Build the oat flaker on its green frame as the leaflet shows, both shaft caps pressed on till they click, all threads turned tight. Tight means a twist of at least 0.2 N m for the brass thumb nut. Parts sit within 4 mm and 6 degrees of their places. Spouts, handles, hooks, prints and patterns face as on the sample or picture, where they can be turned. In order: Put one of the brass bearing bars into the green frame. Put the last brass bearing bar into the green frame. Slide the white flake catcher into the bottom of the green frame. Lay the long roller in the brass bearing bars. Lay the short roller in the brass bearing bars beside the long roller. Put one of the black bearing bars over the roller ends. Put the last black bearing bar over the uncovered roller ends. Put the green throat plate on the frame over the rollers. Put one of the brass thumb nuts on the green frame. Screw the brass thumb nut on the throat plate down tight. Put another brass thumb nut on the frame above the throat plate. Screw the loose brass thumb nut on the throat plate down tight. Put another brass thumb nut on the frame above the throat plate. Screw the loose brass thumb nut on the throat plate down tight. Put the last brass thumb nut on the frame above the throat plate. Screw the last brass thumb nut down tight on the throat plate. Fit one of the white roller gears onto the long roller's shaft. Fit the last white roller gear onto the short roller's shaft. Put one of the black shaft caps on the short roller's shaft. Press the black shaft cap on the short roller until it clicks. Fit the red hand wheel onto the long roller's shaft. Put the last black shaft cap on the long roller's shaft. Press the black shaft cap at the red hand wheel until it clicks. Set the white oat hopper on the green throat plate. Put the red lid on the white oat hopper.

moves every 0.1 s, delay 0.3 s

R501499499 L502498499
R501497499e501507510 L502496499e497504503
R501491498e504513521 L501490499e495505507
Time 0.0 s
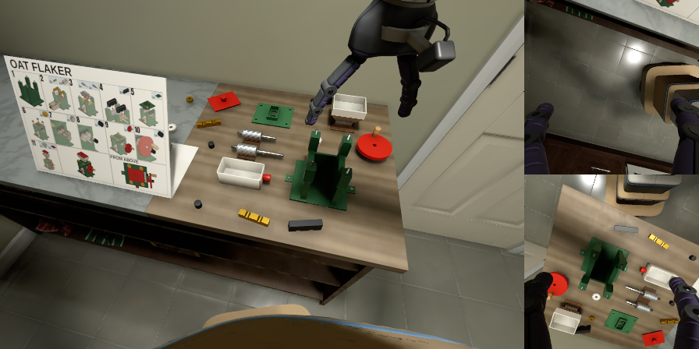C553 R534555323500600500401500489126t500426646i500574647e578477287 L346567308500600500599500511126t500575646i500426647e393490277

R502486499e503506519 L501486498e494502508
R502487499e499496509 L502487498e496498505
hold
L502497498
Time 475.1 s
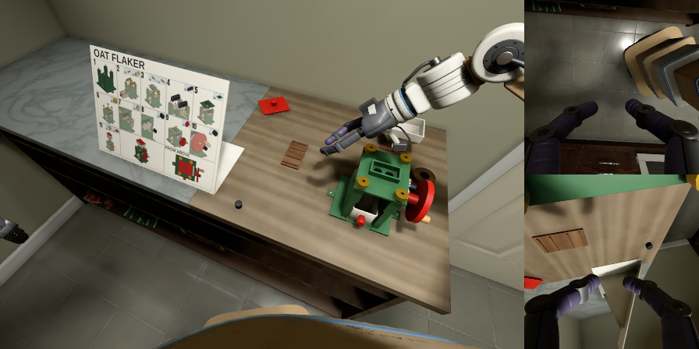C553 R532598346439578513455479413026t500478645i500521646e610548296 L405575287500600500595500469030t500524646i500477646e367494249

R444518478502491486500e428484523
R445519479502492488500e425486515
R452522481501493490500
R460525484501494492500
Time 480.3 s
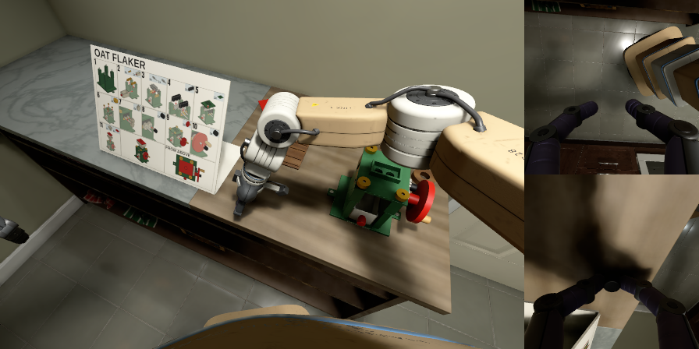C553 R482635331472596508475501403012t500486645i500514646e552551311 L406575287500600500595500469030t500524646i500477646e368494249

R534461501496524504500t500512495i500482492
R543456502495530505500t500513495i500481492e548482505
R546454502495533506500e548467503
R546454502495534506500e545456500
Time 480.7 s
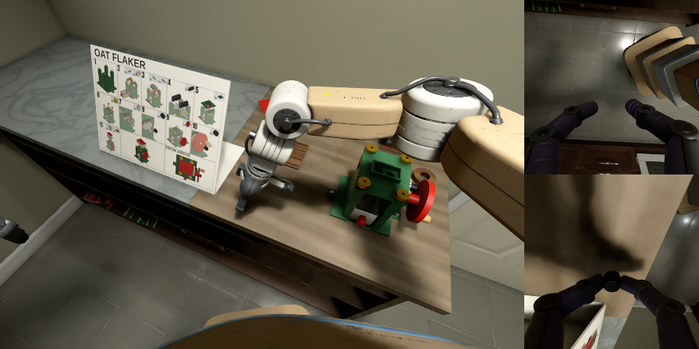C553 R487627331471595510465499406013t500486646i500514646e558548312 L406575287501600500595500469030t500524646i500477646e368494249

R547454501494534506500e545455495 Le501502502
R550456501491534507500e547459487
R553460502488534508500e552470481
R555468501485533510500
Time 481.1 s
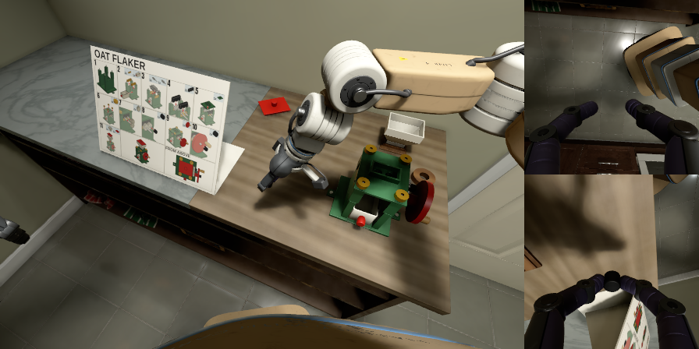C553 R504609332469593518428489432012t500486646i500515646e578536313 L406575287501600500595500469030t500524646i500477646e367495249

R556475501483532513500
R555483501481529514500
R553489500480526515500
R549494499480523516500
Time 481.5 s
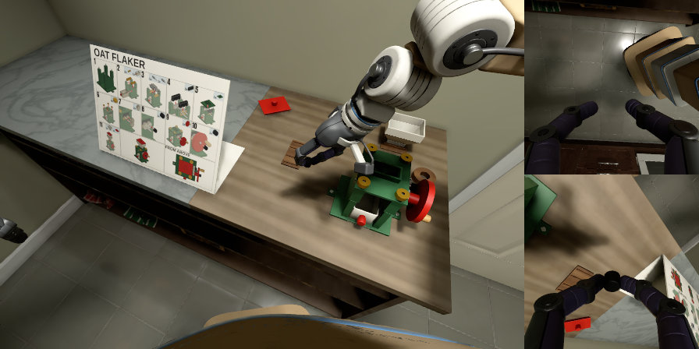C553 R525593333467592520407472476012t500486646i500515646e600524305 L406574287501600500595500469030t500524646i500477646e367495249

R547497499480521517500
R546499499480520517500t500509497i500487495
R547500499480521517500t500505498i500492497
R546500499481520516500
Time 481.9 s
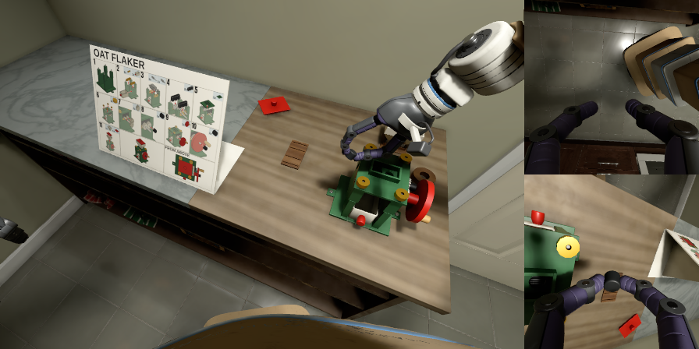C553 R546588332452587511416451522012t500486646i500515646e620528289 L405574287500600500595500469030t500524646i500477646e367495249

R545500499481520516500
R545501498480520516500
R544502497480520516500
R539503495479520516500t500507498i500491497
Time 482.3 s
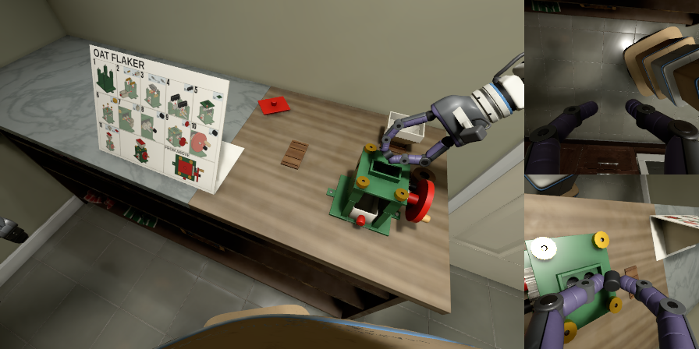C553 R565587332434575505441444559014t500485646i500515646e629532276 L405574287500600500595500469030t500524646i500477646e367495249

R536506492476520516500t500506498i500492497e498503503
R529510490474519514500t500507497i500490496e497503509
R525513488472518514500i500491497e494503511
R520517485470517514500t500506498i500492497e494506511
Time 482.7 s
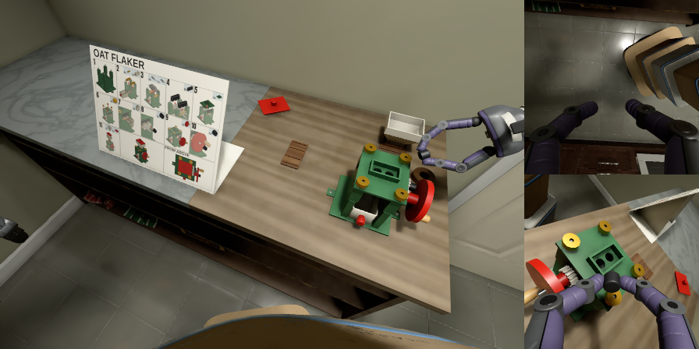C553 R584588331419558507476456587013t500485646i500515646e631534271 L405574287500600500595500469030t500524646i500477646e367495249

R516518482470515513500e494510510
R512520480469514512500t500506498i500490497e493516511
R509522478467514513500t500506498i500492497
R507523478467514513500
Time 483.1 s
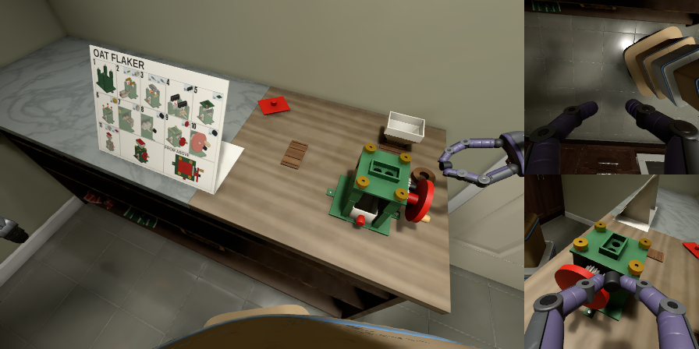C553 R595595325409541510510498599013t500485646i500515646e629537275 L405575287500600500595500469030t500524646i500477646e367495249

R506523478467514513500i500490497e494528501
R504522480470513512500t500508497i500488496e497527494
R500519483473511511500t500507498i500490497e498524491
R493513491481508507500t500508497i500489496e498517493
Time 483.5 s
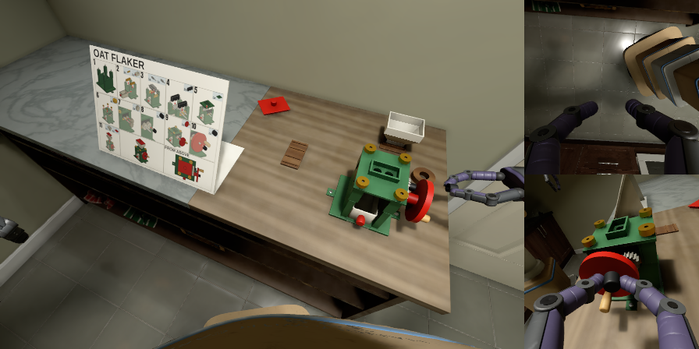C553 R599603318405529512524541588013t500485646i500515646e627544278 L405574287500600500595500469030t500524646i500477646e367495249

R487506498489504504500t500507497i500491496e498510496
R488502501495502501500t500506498i500492497
hold
Rt500505498i500491497
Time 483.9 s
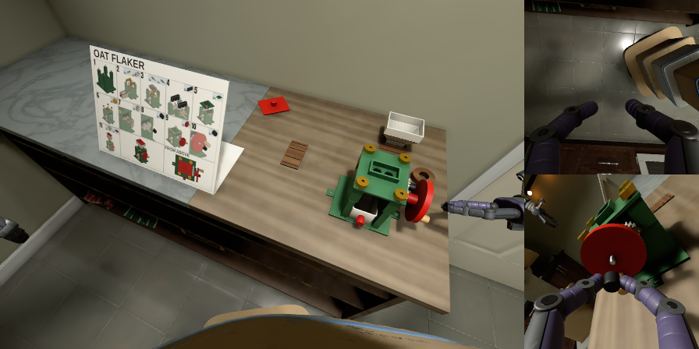C553 R598612312404519519527575560013t500485646i500515646e625555275 L405575287500600500595500469030t500524646i500477646e367495250

hold
hold
hold
R498498499
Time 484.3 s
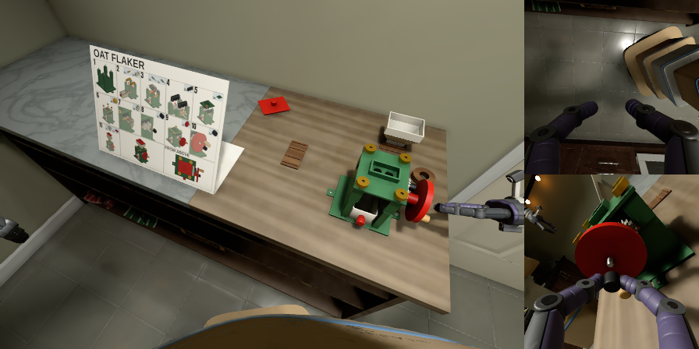C553 R597612313404519519527577558013t500485646i500515646e626555275 L405575287500600500595500469030t500524646i500477646e367495250

R497498499
hold
hold
hold
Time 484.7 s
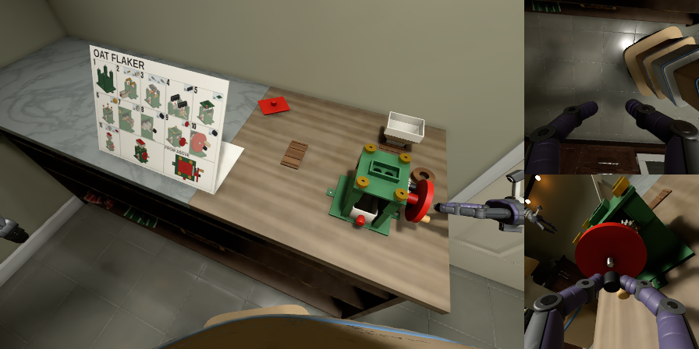C553 R596612313404519519527577558013t500485646i500515646e625555275 L405574287500600500595500469030t500524646i500477646e367495250

hold
hold
hold
hold
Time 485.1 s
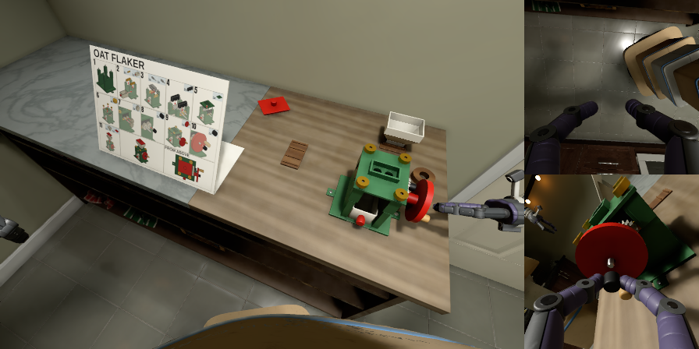C553 R596612313404519519527577558013t500485646i500515646e626555275 L405575287500600500595500469030t500524646i500477646e367495250

hold
R494497501499498499500
R489497503499497497500
R488497504499497497500e501496502
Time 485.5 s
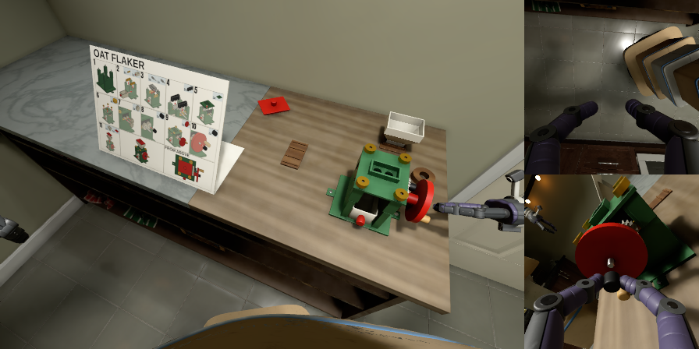C553 R596612313404519519527577558013t500485646i500515646e625555275 L405575287500600500595500469030t500524646i500477646e367495250

R491497502499497498500
R494498501
R495498501
R495499501
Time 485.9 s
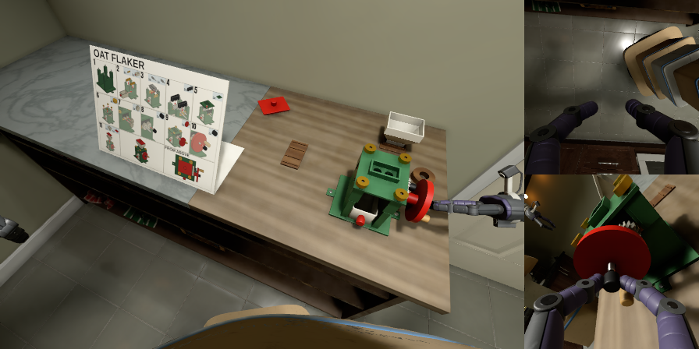C553 R593612314404522515527577558013t500485646i500515646e626553275 L405575287500600500595500469030t500524646i500477646e367495250

R495498500
Re501501498
hold
hold
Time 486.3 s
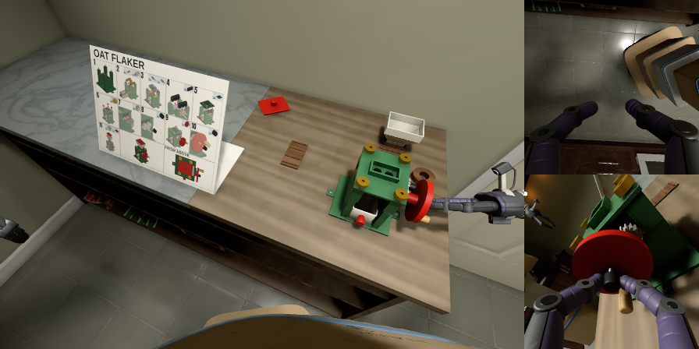C553 R591612315404523514527577558013t500485646i500515646e625554276 L405575287500600500595500469030t500524646i500477646e367495250

R499498499
hold
hold
hold
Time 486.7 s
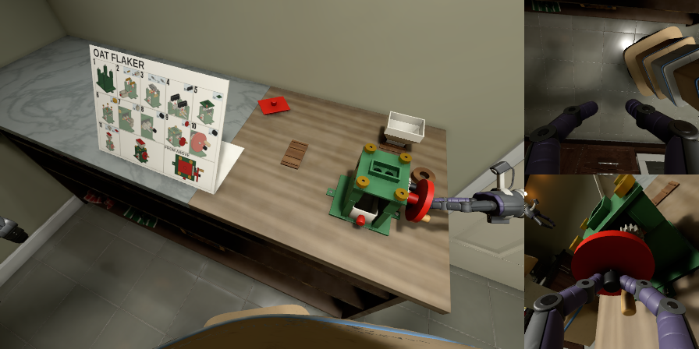C553 R590612315404523514527577558013t500485646i500515646e626554275 L405574287500600500595500469030t500524646i500477646e367495250

R497499500
R495499500
R495498500
hold
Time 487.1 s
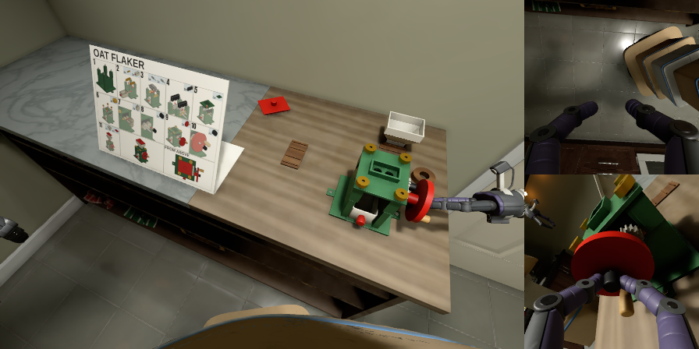C553 R590612315404523514527577558013t500485646i500515646e626554275 L405574287500600500595500469030t500524646i500477646e367495250

hold
hold
Rt500503499i500495498
Rt500499500i500499500
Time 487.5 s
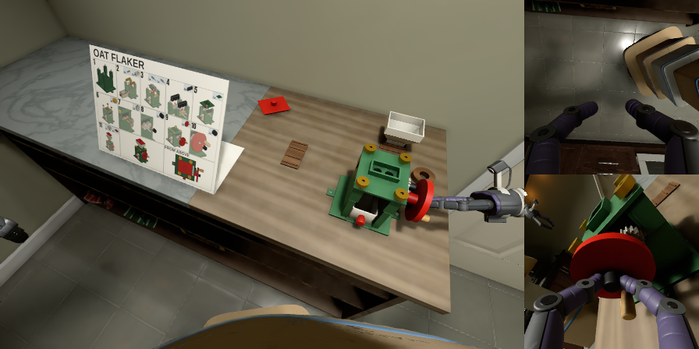C553 R589612316404523514527577558013t500485646i500515646e625554276 L405574287500600500595500469030t500524646i500477646e367495250

Rt500498500i500502500
Rt500496500i500504500
hold
Rt500497500
Ri500501500
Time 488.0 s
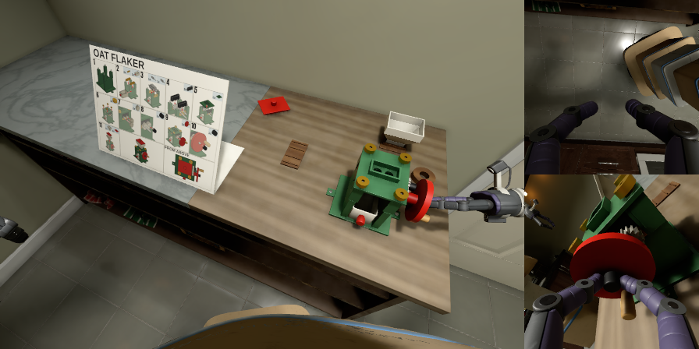C553 R589612316404523514527577558016t500484646i500517646e625554276 L405574287500600500595500469030t500524646i500477646e367495250

Rt500498500
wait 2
R504499497
R509499494
R511498493
